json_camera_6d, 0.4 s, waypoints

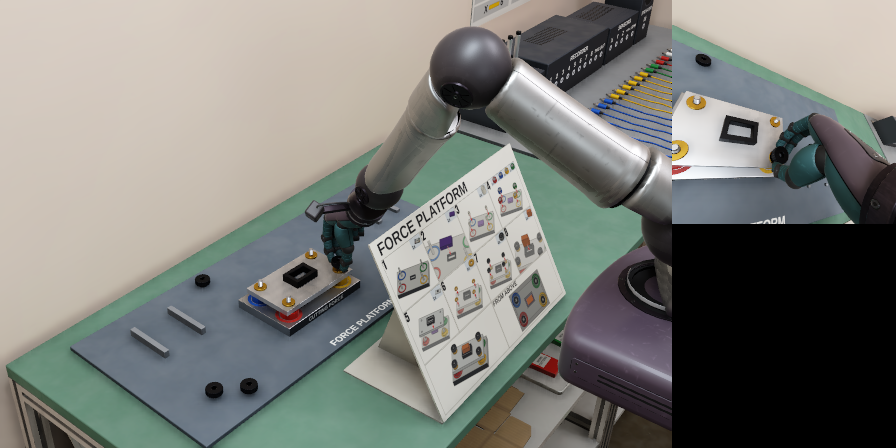R 7 65 1552, -1 85 52, -41 -48 78, 20, tips 16 30 124, 24 65 125, 6 63 125, -10 43 56, -22 42 51. Base. Camera 951, 1 -85 -53
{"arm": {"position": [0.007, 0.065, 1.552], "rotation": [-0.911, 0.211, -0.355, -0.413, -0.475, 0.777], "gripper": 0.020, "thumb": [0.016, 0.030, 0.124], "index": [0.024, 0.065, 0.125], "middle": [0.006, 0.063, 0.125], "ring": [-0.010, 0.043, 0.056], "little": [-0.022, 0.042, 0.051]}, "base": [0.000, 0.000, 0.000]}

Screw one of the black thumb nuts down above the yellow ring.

{"arm": {"position": [0.005, 0.065, 1.550], "rotation": [-0.919, -0.216, 0.330, 0.394, -0.484, 0.782], "gripper": 0.005, "thumb": [0.016, 0.042, 0.120], "index": [0.022, 0.057, 0.123], "middle": [0.006, 0.057, 0.123], "ring": [-0.010, 0.043, 0.056], "little": [-0.022, 0.042, 0.051]}, "base": [0.000, 0.000, 0.000]}
